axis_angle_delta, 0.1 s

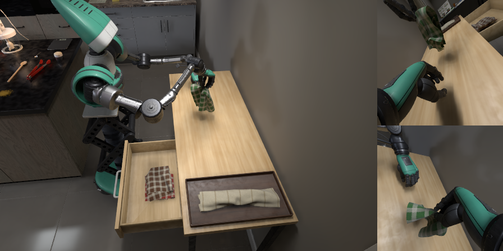R 580 -56 1104, -1 0 -100, 76 65 -1, 0, tips 15 32 124, 23 47 124, 2 47 126, -13 47 121, -27 49 109. L 566 143 926, 6 -24 -97, -27 93 -24, 22, tips 15 -28 124, 21 -66 125, 4 -66 126, -12 -66 122, -27 -68 109. Base. Camera 354 -1139 1863, 9 71 -70, 99 -12 0

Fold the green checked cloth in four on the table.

right position: 0.1 0.2 0.5; rotation: -0.01 -0.07 -1.00 6.5; thumb: 0.2 2.5 -1.0; index: -0.4 -1.3 -0.6; middle: 0.2 -0.8 -0.4; ring: 0.0 0.0 0.0; little: 0.0 0.0 0.0
left position: 0.0 0.0 0.0; gripper: 2.2; thumb: 0.0 0.0 0.0; index: 0.1 0.0 0.0; middle: 0.0 0.0 0.0; ring: 0.0 0.1 0.0; little: 0.0 0.0 0.0
base: 0.0 0.0 0.0
